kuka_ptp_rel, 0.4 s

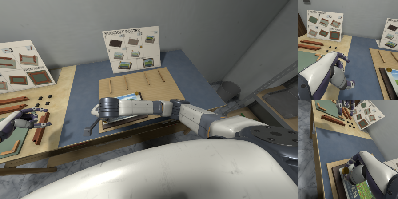R joints 44 3 -72 109 22 -86 40, 390 162 69, 0 1 -100, 70 71 0, 10, tips 12 28 125, 19 62 126, 7 44 69, -10 42 62, -22 41 56. L joints 29 111 -63 125 9 -5 136, 428 401 150, 28 -58 -77, -90 -44 0, 38, tips 11 -9 124, 21 -88 125, 5 -36 72, -9 -34 63, -20 -35 59. Torso joints 705. Base. Head -15 56. Camera 119 -18 584, 54 -14 -83, -26 -97 0

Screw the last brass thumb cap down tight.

R: GRIP(14.7)
R: SET_thumb({thumb_x -0.1, thumb_y -14.1, thumb_z 2.2})
R: SET_index({index_x -3.1, index_y 14.2, index_z 2.8})
L: PTP_REL {A1 0.05, A2 0.00, A3 -0.06, A4 -0.03, A5 -0.02, A6 0.04, A7 0.00}
L: GRIP(37.2)
